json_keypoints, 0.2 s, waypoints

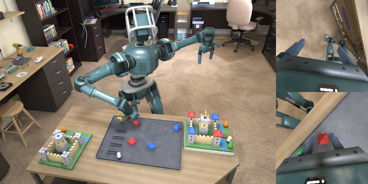R 340 -269 48, -10 48 -87, 98 19 -1, 55. L 358 342 315, 0 0 -100, 0 -100 0, 110. Base. Camera 1262 -794 1006, -71 42 -57, 54 84 -5
{"right": {"points": [351.9, -327.1, 152.6, 303.4, -276.0, 48.5, 376.6, -261.8, 48.1]}, "left": {"points": [357.8, 341.3, 434.8, 358.4, 276.9, 314.6, 357.8, 406.9, 315.1]}, "base": [0.0, 0.0, 0.000]}

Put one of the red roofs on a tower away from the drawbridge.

{"right": {"points": [351.0, -326.2, 131.2, 306.7, -274.8, 26.6, 373.0, -261.9, 26.7]}, "left": {"points": [357.7, 341.2, 435.2, 358.3, 276.7, 314.9, 357.7, 406.7, 315.5]}, "base": [-0.1, 0.1, 0.000]}
